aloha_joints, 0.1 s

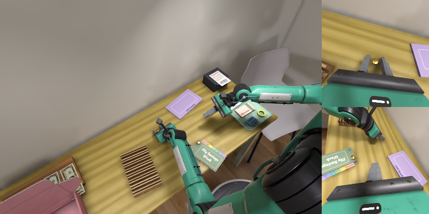R joints 15 27 -48 98 -129 41 -51, 512 -17 113, 33 70 -64, 94 -18 29, 0. L joints 9 12 -26 77 -17 -37 -136, 645 205 18, 76 4 -65, 6 -100 0, 34. Torso joints 845. Base. Camera 134 478 983, 52 -31 -80, -59 -81 -6
[0.152, 0.212, -0.451, 1.338, -0.303, -0.650, -2.379, 0.30, 0.265, 0.479, -0.845, 1.709, -2.249, 0.711, -0.889, 0.00, 0.845, 0.000, 0.000, 0.000]

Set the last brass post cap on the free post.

[0.155, 0.210, -0.452, 1.329, -0.305, -0.646, -2.378, 0.00, 0.265, 0.479, -0.845, 1.709, -2.249, 0.711, -0.889, 0.00, 0.845, 0.000, 0.000, 0.000]
